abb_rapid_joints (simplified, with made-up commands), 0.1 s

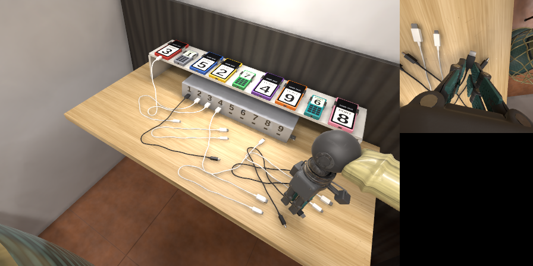R joints 115 87 53 135 82 81 7, 474 -417 851, 0 0 -100, -65 76 0, 15. Torso joints 613. Camera 145 -172 1427, 68 7 -73, 16 -98 6
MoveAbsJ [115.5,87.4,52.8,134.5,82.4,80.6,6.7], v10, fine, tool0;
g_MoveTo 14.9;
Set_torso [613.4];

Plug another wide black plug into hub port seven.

MoveAbsJ [116.7,82.5,55.4,132.5,87.1,81.5,-7.5], v400, fine, tool0;
g_MoveTo 0.0;
Set_torso [612.2];
